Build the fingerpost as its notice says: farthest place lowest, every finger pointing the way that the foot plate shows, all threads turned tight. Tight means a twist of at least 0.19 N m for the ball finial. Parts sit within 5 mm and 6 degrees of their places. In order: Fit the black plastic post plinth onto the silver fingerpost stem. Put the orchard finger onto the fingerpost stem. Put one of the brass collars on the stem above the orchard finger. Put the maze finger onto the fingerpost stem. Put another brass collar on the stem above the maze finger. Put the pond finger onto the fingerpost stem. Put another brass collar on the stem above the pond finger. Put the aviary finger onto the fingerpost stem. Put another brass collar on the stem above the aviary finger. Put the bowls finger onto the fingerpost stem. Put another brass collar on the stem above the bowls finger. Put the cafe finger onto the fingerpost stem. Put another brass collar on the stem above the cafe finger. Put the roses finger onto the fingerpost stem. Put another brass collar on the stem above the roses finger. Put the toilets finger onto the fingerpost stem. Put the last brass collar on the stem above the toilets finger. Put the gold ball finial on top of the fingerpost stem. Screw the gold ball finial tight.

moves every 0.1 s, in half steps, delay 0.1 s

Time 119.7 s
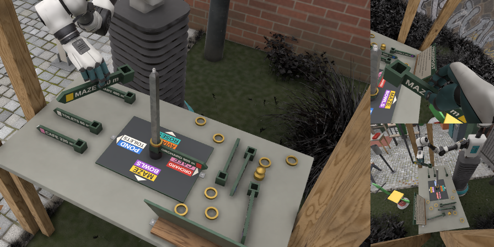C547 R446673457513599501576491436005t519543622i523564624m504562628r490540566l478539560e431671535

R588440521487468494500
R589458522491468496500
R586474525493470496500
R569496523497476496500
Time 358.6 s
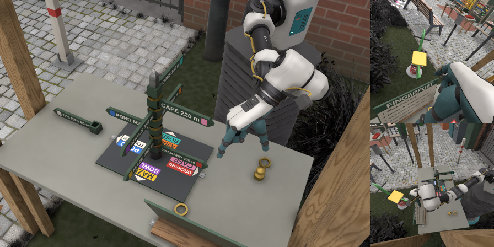C547 R541670386505596474402500479071t515489623i515605624m506544574r490540566l479539559e573675465

R491572500496516500500t500516499i500482496
R488588501494522499500t500513496i500484491
R486602506494524499500t500507494
R486606511494524499500t500504494
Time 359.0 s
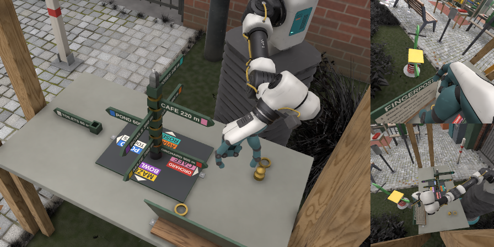C547 R539688385502595470400500492042t515507620i515583616m506544574r490540566l479539559e569689467

R486610515493524501500t500503495
R484610519493524501500t500503499i500498499
R482608522493522501500t499501497i500500499
R482608527492522498500t500501498
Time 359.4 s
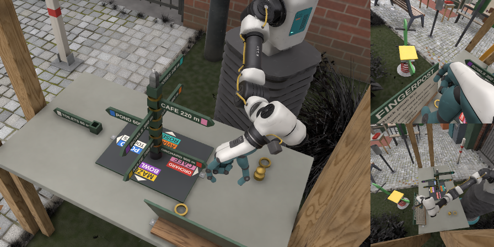C547 R535711388496594465400499509037t515510616i515582615m506544574r490540566l479539559e562705473

R481606533492522498500
R479604537493520501500t500500499i500501500
R479602543492520503500
R479600546492520503500
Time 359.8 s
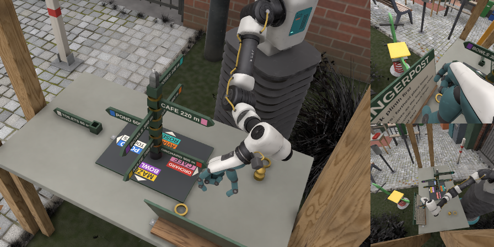C547 R531733395490592461403500524038t515511614i515583615m506544574r490540566l479539559e554718483

R478598549493522501500
R474598552492522503500
R472596555492522503500
R471594559492520503500
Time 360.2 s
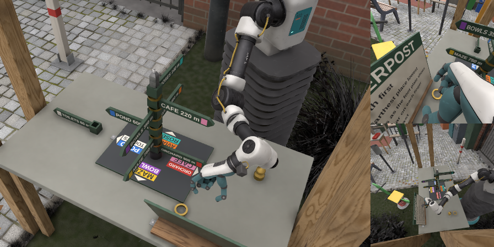C547 R525753404482589458408500538038t515511614i515583615m506544574r490540566l479539559e547728493

R469588563491520504500
R468586564491522504500
R469582563491522504500
R470576561491520504500
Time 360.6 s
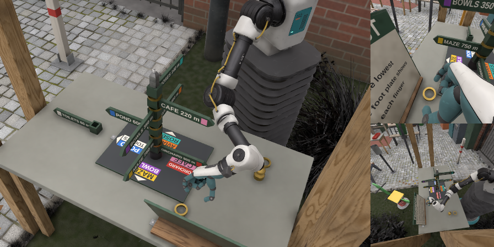C547 R518772417473586456414500551038t515511614i515583615m506544574r490540566l479539559e542734504

R474560552493516505500
R480542539494512504500
R491522522
hold
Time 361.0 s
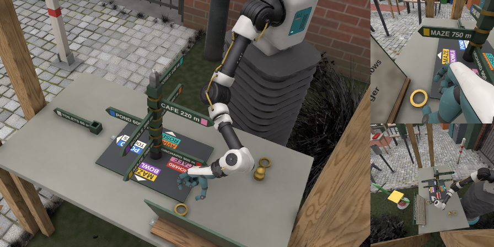C547 R514782425467583454419500559038t515511614i515583615m506544574r490540566l479539559e539736510

hold
hold
R500496500500502500500
R500498500
R495510493
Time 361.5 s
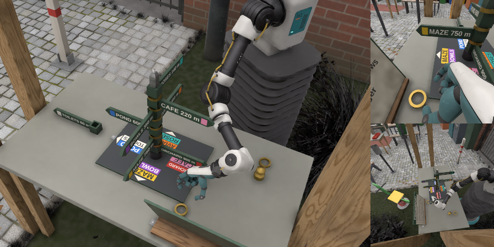C547 R514782425467583455420500559038t515511614i515583615m506544574r490540566l479539559e540736510

R489526486
R484540479
R481544475
R481542475
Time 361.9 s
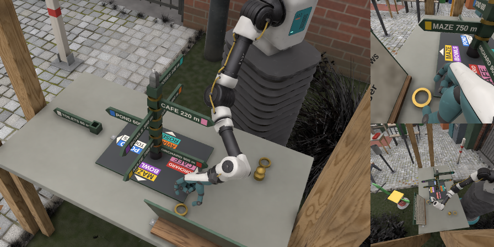C547 R510790420467583455420500559038t515511614i515583615m506544574r490540566l479539559e545736506

R484538479
R487530485
R492522489
hold
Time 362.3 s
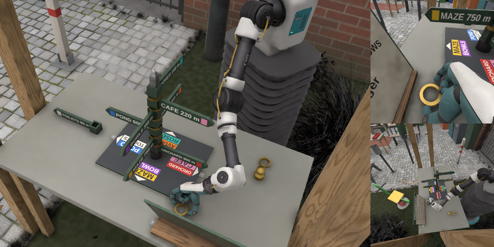C547 R507797416467583455420500559038t515511614i515583615m506544574r490540566l479539559e552735499

R500500500
hold
Rl500500501
hold
R501502503t501505493i501495493
R501506503
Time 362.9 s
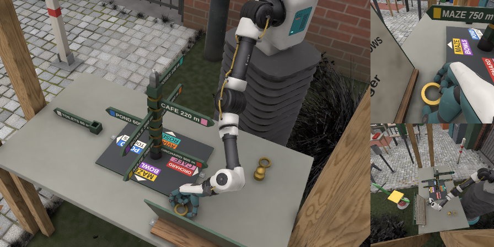C547 R507798416467583455420500559037t515511614i515583614m506544574r490540566l479539560e553734498

R501508503500500500500i501496494
Rt500504498i500496499
Rt500504499i500495500
Rt500505499i500495500
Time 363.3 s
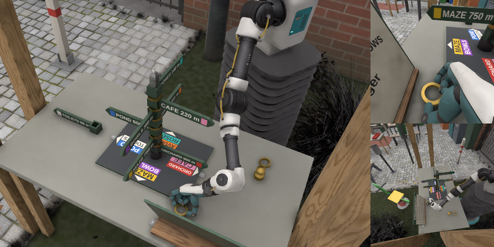C547 R507798416467584456420499559028t516517607i516576608m506544574r490540566l479539560e554733497

Rt500501499i500498499
Rt501505499i501495498m500500498r500500498l500500498
Rt500505499m500500497r500500497
Rt500506498i501493498m500500497l500500497
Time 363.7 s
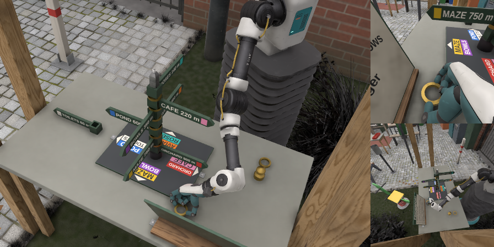C547 R507798416467584457420499559028t517517607i516576608m506544573r490540565l479539558e554733497

Rt499507498m500500497r500500497
R504502502t499508498i501492498m500500497r500500497l501500497
R511482501
R520454501t499509498i501490498m500500497r500500497l501501498
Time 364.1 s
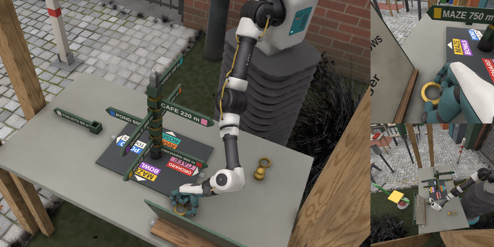C547 R508798416467584456419500559027t516518607i516576608m506544569r490540562l479539555e553734498

R530420493497498501500i502489497m500500497r500500497l500501498
R541402489498494499500t501510497m500500497l500500498
R547398477498488499500i502489496m500500497r500501497l500500498
R546398467498486499500t501508498i501493498m500500497l500501498
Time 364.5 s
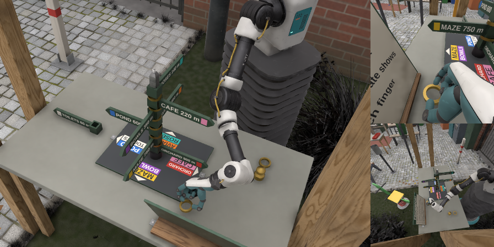C547 R515780413470583454417501556014t517526605i518566605m506544565r490540559l479540553e548734501

R545398460499484497500i500496500m500501498r500501498
R538414465499486497500t500498502i499499503m500500510r500499508l500499507
R520452483t501499502i500499503
Rt501501502i500498503
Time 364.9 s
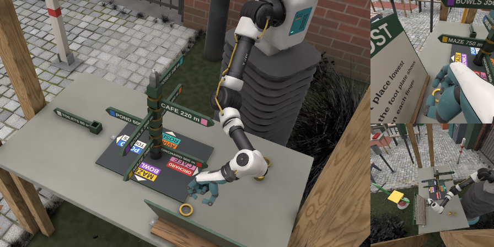C547 R523765406475583451412502548011t517528606i518564607m506543572r490540564l478539557e549732497

Rt500504501i500496501
R501496503t500505500i500495500
Rt500504500i501494500
Rt500503500i501495500
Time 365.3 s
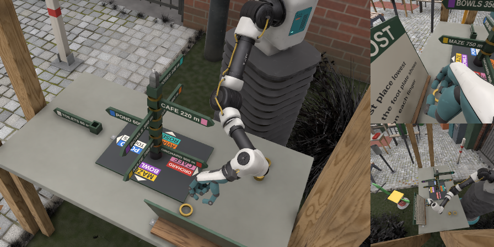C547 R523765406475583451412502548003t518533607i518558608m506544574r490540566l478539559e549732497

R501496503t500502500i501495500
Rt500502500i500495500
Rt500503500
R499500506t500493500i498512500
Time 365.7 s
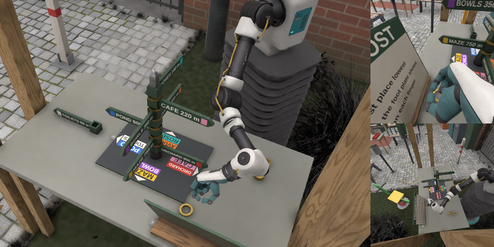C547 R523765406475583451412502548000t517536607i519553609m506544574r490540566l478539559e549732497

R497510519500502500500t499482500i498522499
R495524533499506502500t497479509i496531511
R492536547501508503500t496481511
R490544555501512503500t497488509
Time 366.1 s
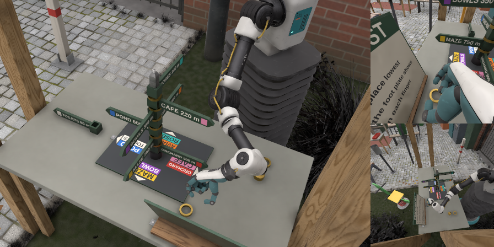C547 R521770412472583452414501551033t515515614i515583618m506544574r490540566l478539559e546734501

R488548559501512503500
R488548556499512502500t499496501
R490542547500508500500t500498501
R492530534500506500500t501499500
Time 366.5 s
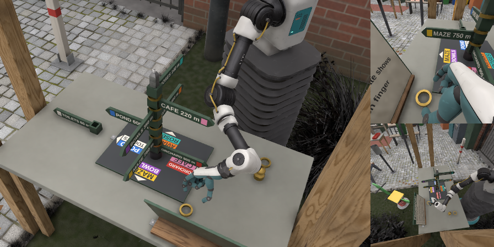C547 R519780423468583454418500558042t513508618i515586619m506544574r490540566l478539559e543737509

R496514518t502499500
R499502506500502500500
hold
R502496501
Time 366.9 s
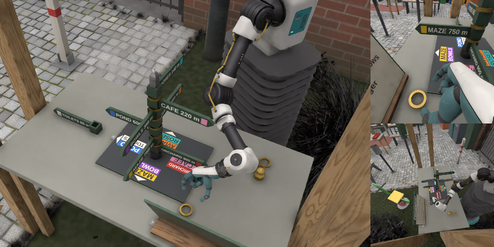C547 R518782425467583454419500559043t515507618i515586619m506544574r490540566l478539559e543738510

hold
hold
hold
R500496500
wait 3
R496512494t500503496i501497496
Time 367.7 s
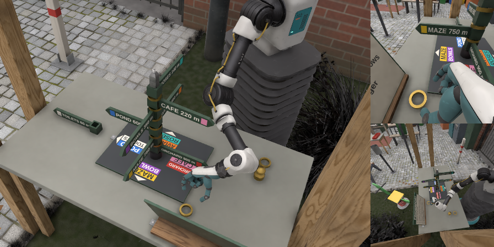C547 R518782424467583455419500559043t515507618i515586619m506544574r490540566l478539559e543738510

R489528486t500505500i501496500
R484542479t500501498i500499496
R482546473t500503500i500498500
R484544474t500508498i500493498m500500497r500501498l501500498
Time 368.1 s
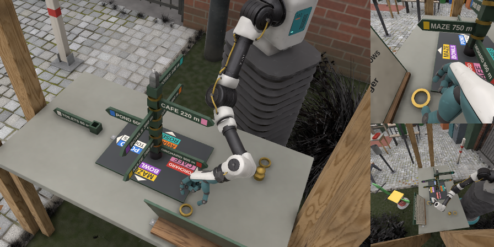C547 R515789421467583455419500559038t515510617i515583617m506544574r490540566l478539559e548737506

R486538479t500501500i500499500m500499500r500501500l501500500
R487528485t500503499i500497499m500499499r500500499l500500499
R492522489500500500500t500504499i500496499m500500497r500500497l500500497
Rt500496498i500504499m500500501r500500501l500500501
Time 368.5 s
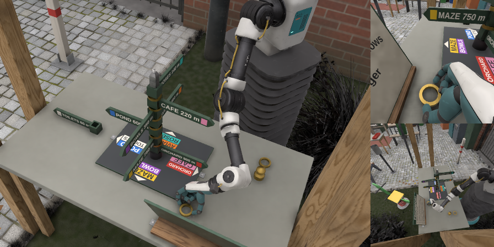C547 R512796417467583455419500559033t515514616i515579616m506543573r490540565l479539559e553736501

hold
Rt499493499i500507499r500500502l500500502
Rt499495499r500500501l500500501
R501498503
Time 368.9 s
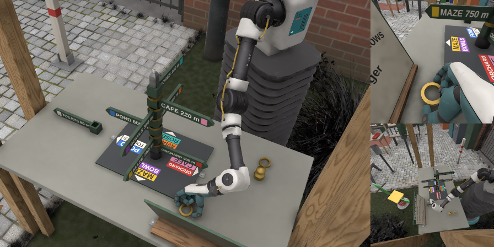C547 R512798416467583455419500559038t515510614i515583615m506543574r490540566l479539559e555735499

Rt499498500
hold
R501500503t500507493i500494493
R501506503
R501506503t501506495i501494495
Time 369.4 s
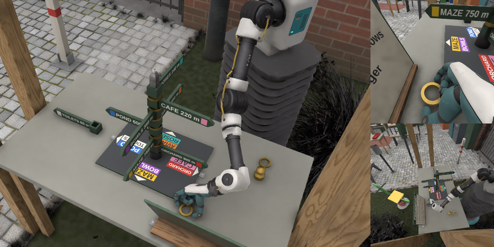C547 R512798416467583455419500559034t515513610i515580610m506543574r490540566l479539560e556735498

Rt501505498i501495499
Rt501505500i500500499
Rt500502500i500499500
Rt500505499i500495498m500500498r500501498l500500498
